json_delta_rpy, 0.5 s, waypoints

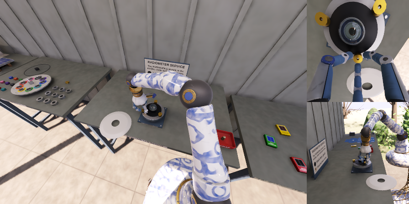R 432 369 92, 6 -12 -99, -98 16 -8, 31, tips 0 -23 146, 20 11 147, -21 12 147. Base. Head 17 48. Camera 16 173 672, 64 19 -74, 29 -96 0

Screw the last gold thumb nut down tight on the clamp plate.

{"arm": {"position": {"x": 0.3, "y": 0.4, "z": -5.2}, "rotation": {"roll": -0.1, "pitch": 6.9, "yaw": 53.8}, "thumb": {"thumb_x": 0.0, "thumb_y": -0.1, "thumb_z": 0.0}, "index": {"index_x": -0.1, "index_y": -0.1, "index_z": 0.0}, "middle": {"middle_x": 0.1, "middle_y": 0.0, "middle_z": 0.0}}, "base": {"forward": -0.1, "left": 0.0, "turn_left": 0.0}, "head": {"pan": -0.1, "tilt": 0.0}}
